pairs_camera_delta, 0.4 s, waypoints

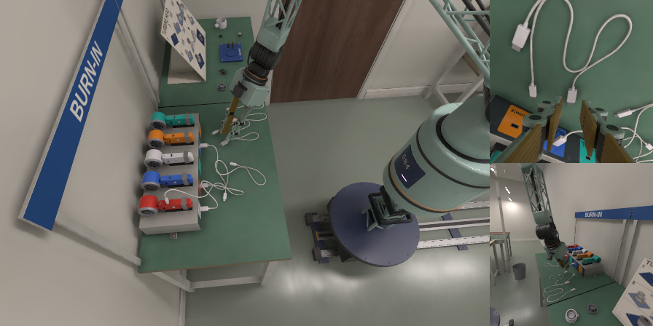R -68 -127 1052, -42 71 57, 58 69 -43, 30. Base. Camera 892, -1 -52 -85

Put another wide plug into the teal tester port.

position x=-8 y=+22 z=+27 rotation rx=+0.4 ry=+0.0 rz=-0.1 | base forward=+0 left=+0 turn_left=+0.0
